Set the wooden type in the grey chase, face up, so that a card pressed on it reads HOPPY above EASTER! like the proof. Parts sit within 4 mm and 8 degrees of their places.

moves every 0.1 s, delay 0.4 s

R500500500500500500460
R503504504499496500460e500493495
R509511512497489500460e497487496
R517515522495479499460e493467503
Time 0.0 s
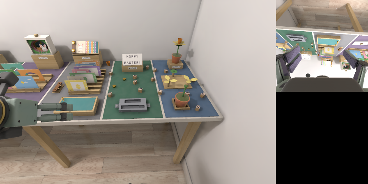C541 R436578312501578563400506494120e418604224

R525516533493470498460e488443521
R530515539491464497460e487427547
R533513542491461496460e494423571
R534512544492458494460e506430586
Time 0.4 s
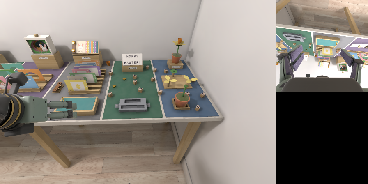C541 R440582317491581558403506477101e417596224

R536511546493457493466e518443591
R539511548494455491500e531446586
R540510549496454490500e539455576
R540509549498454490500e539475570
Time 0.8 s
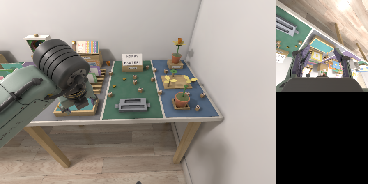C541 R453589335469589535432505427064e415565252

R540510550500455489500e537493565
R541511551501455488500e535505558
R541512550503455488500e534509549
R541513550505455489500e533511543
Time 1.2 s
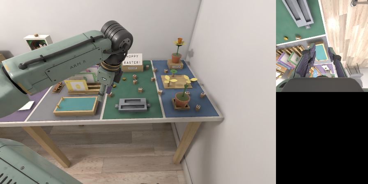C541 R470593356468595505494503400040e430547286

R541513551507455490500e530516538
R538514548508458492500e527518532
R532515541508464494500
R526516532507471495500
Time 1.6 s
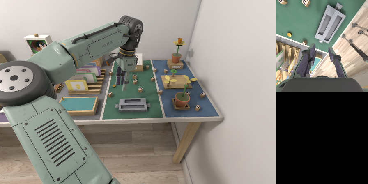C541 R488598377486599491559501419040e445550309

R516518520505482497500
R508517511503491498500
R504511505
R501505501
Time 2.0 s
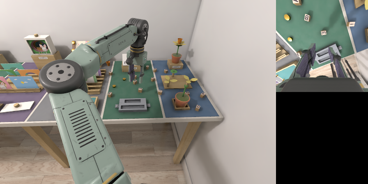C541 R502605395498600497593500462040e456556320

R500502500
hold
hold
hold
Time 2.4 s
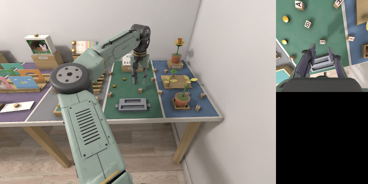C541 R504610398500600499595500470040e457559322

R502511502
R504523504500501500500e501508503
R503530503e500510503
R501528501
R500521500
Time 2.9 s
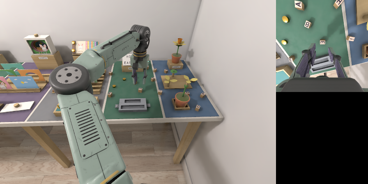C541 R504611398500600500595500470040e457561322

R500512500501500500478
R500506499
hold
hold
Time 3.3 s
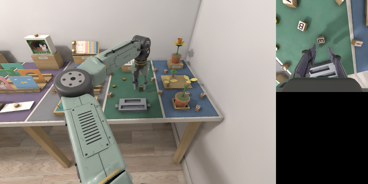C541 R505623399500600500595500469040e456565323

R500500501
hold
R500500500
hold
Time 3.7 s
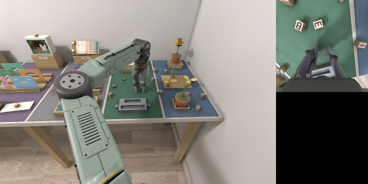C541 R505625399500600500595500469018e456566323

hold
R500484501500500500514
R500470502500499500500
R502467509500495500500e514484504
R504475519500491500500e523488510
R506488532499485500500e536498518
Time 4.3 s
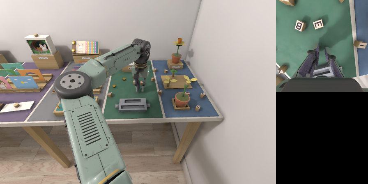C541 R505624399500600500595500469018e456565323

R507501538500481500500e543507523
R506512531500485501500e536511517
R504517519501491501500e521510510
R502513509501495500500
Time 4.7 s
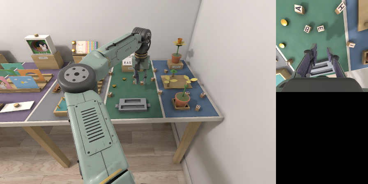C541 R506612405500600500598500478032e466561327

R500507503
hold
hold
hold
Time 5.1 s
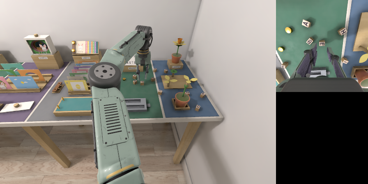C541 R509616416500600499600500497032e477565332

R500509499
R500518499
R500518500
R500512500500500500486
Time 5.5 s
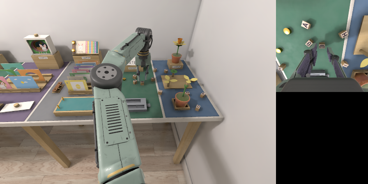C541 R509617416500600500600500498032e477565332

R500507499
hold
R500501500
hold
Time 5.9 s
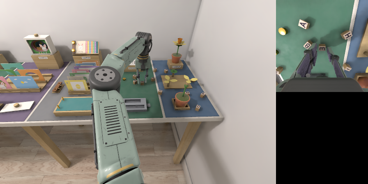C541 R509623416500600500600500498032e475569332

hold
R500500500500500500495
hold
hold
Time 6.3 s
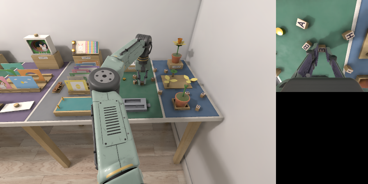C541 R509625416500600500600500498022e475569332

R500484500
R500468498500501500500
R500459491500507500500e498477494
R500461483500515500500
R498470470500526500500
R498482459499536500500
R498493452499541500500e459492476
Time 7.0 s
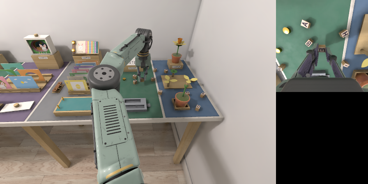C541 R509613414500600500600500494021e475563331

R498499449499544500500e460496475
R498503447499546500500e462501475
R498506448498544500500e466505476
R498508450498542500500e470507477
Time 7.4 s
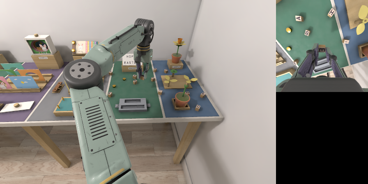C541 R508605398500600501585501448021e460557323

R498510455498539500500e474511480
R499513465498531499500e481513486
R500514477499520499500
R500512489499510500500
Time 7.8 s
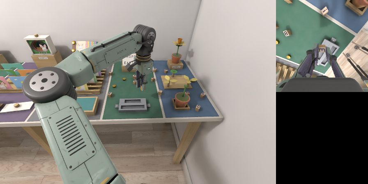C541 R507607376499600501535501406021e444558312

R500509497
R500507500
R500506500
R500504500
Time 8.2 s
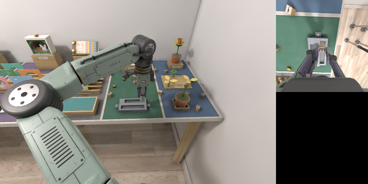C541 R506612365500600500503500400021e438563307

hold
hold
hold
R498505501
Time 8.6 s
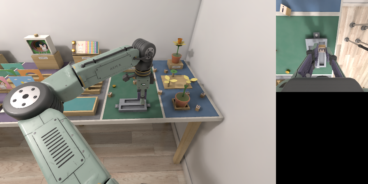C541 R506614365500600500502500400021e438564307

R497509501
R498510500
R500509499
R500510500
R500510500
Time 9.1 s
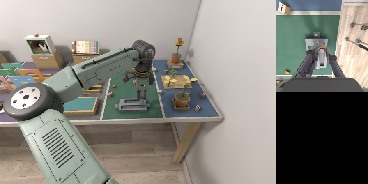C541 R506616365500600500503500400021e437566307

R502509500
R503507500e501500501
R503505500
R502503500
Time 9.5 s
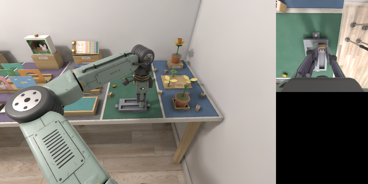C541 R506621365500600500503500400021e437568307

hold
hold
R500501500500500500510
R500501500500500500506
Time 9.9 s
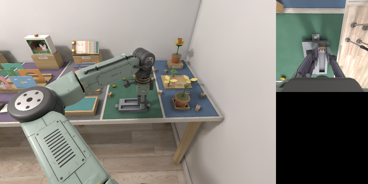C541 R507623365500600500503500400022e437568308

hold
hold
R500498500
R500488500
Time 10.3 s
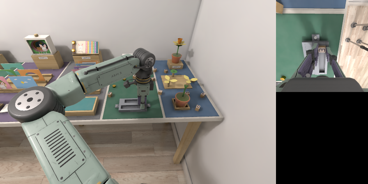C541 R507623365500600500503500400027e437568308

R500478500
R500472500
R500472500e503486499
R501482500e502490499
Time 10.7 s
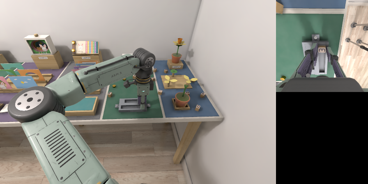C541 R507621365500600500503500400028e437568308

R500494500e501495499
hold
hold
B501500500
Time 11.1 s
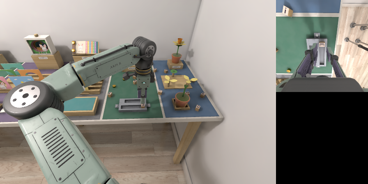C541 R507611365500600500503500400028e438563308

B508499501
B521499502
B536498503
B547497504
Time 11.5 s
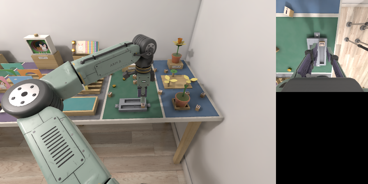C541 R507610365500600500503500400028e438562307

B555497505
B558497505
B557497505
B552497504
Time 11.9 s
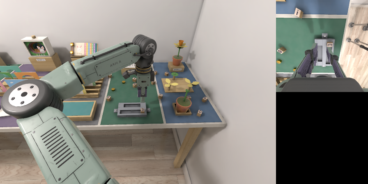C541 R507610365500600500503500400028e438562307

B543497504
B530498503
B515499502
hold
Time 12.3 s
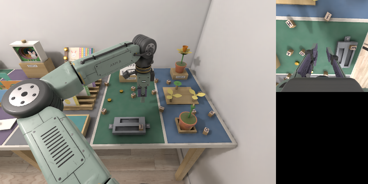C541 R507610365500600500503500400028e438562307

hold
hold
hold
hold
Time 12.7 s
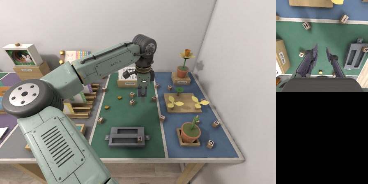C541 R507610365500600500503500400028e438562307

hold
R505502504500508500512
R510504509500518500500
R515504514500527500500
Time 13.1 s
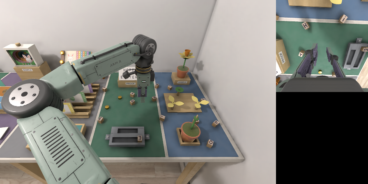C541 R507610365500600500503500400028e438562307

R519504517500534500500e518506519
R521504519500538500500e520505519
R522504520501539500500e521506519
R520504519501537500500e521507518
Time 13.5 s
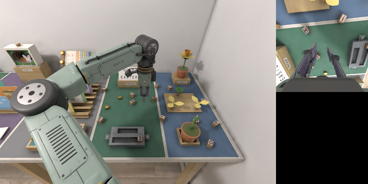C541 R511612369500600500478500402040e442565312

R518504516500533500500e518508515
R513507511500524500500e512508510
R508510507501515500500e506506505
R503509504e501504501
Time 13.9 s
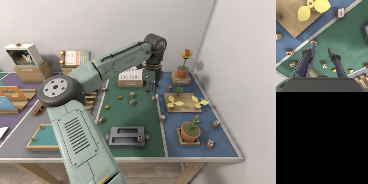C541 R520613377500600500429500429040e451567320

R501505501
R500502500500500500500
hold
hold
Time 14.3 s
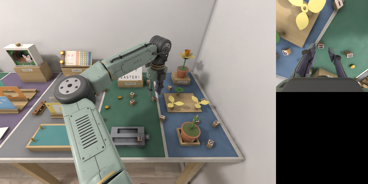C541 R524617380500600500414500449040e455570323

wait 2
R500509500
R500517501
R500518501
R501513500500500499478
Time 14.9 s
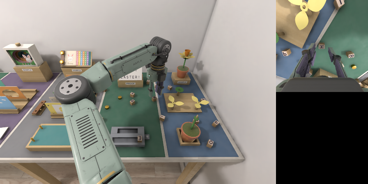C541 R524617380500600500414500449040e455570323

R501506500
R500503500
hold
hold
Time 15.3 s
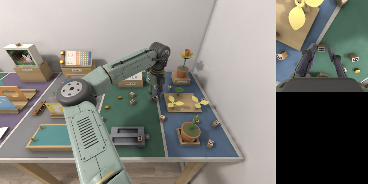C541 R524624381500600500414500449039e455574324

hold
R500485500e501489499
R499469498500499500495
R496460493500496501500
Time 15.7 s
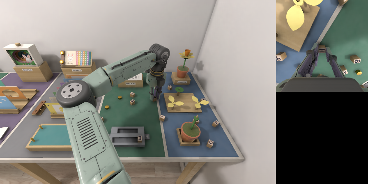C541 R524624381500600500414500449022e454575324

R492463486500492500500
R486474474500485500500e481484483
R480484462500478500500e472486475
R476494453499473500500e465492468
R473500446499469500500e462496462
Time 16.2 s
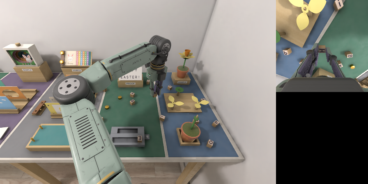C541 R523612379500600500416500445022e453567322

R472504445498469500500e463497458
R471507444498468500500e465495453
R473508447499470500500e469496452
R476510452499473500500e474498454
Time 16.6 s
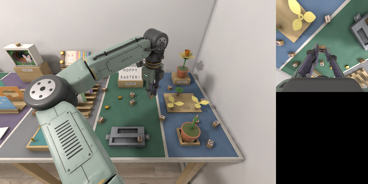C541 R514606361500600501440501420021e439563308

R482512464498479499500
R488513476498486499500
R494512489499493500500
R498509497
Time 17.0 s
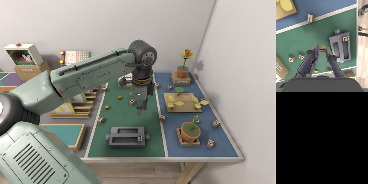C541 R502608338499600502481501402021e425561287

R500506500
R500505500
R500504500
hold
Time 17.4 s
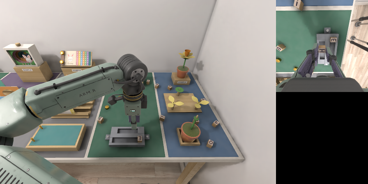C541 R497614329500600500499500400021e421564281

R500501500
hold
hold
hold
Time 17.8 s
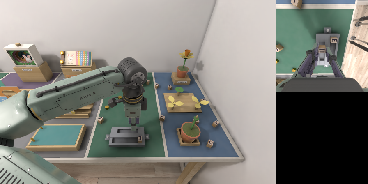C541 R497616329500600500499500400021e421564281

R500504500
R501509500
R501511500
R501510500
R501509500e500500500
R502508500
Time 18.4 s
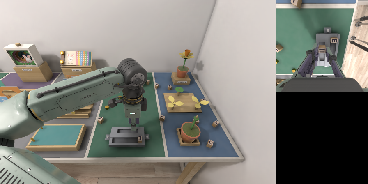C541 R497617329500600500499500400021e421566281

R502505500500499500500
R502503500
R502501500
R501500500
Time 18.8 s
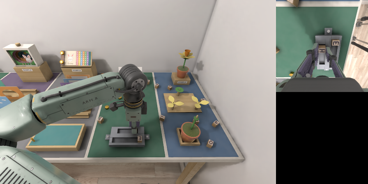C541 R497621329500600500499500400021e421567282

hold
hold
R500500500500500500510
R500500500500500500506
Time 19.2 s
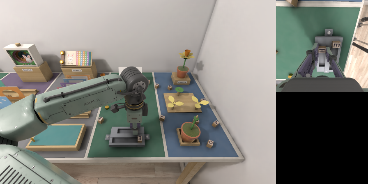C541 R498623329500600500500500400021e421567282

hold
hold
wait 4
R500492500
R501480500500499500500
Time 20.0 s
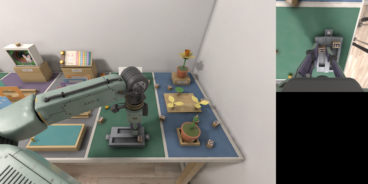C541 R498623329500600500500500400028e421567282

R508475497500492500512
R518478494500482500500e510475507
R529485488500471500500e515469511
R537491479500462500500e517473516
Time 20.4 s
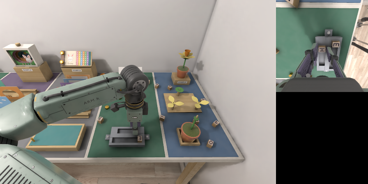C541 R498619329500600500500500400028e421565282

R540494472500457500500e519479520
R539497469499457499500
R540499467499456499500e524478520
R540500467499456500500e526487529
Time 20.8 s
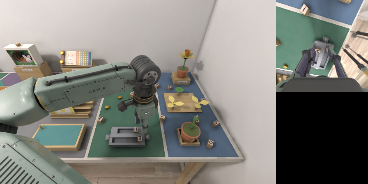C541 R510611324500600501540501408040e427554287

R540501470500456499500e530500538
R542502473500455499500e536505544
R543502479499455499500e543508546
R545502488499454499500e550512546
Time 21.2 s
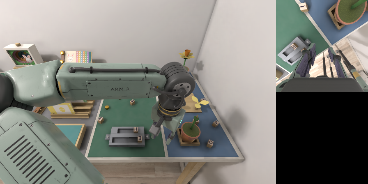C541 R527610310499600500587501451040e438544297

R548504499500454499500e553518545
R549504512500455499500e552521538
R548504522500458500500e547506524
R543505530500464500500
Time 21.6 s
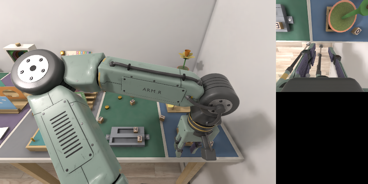C541 R546611300500600500598500518040e457547317

R533506530500473499500
R521509523501483499500
R511510514501491499500
R504507506501496499500
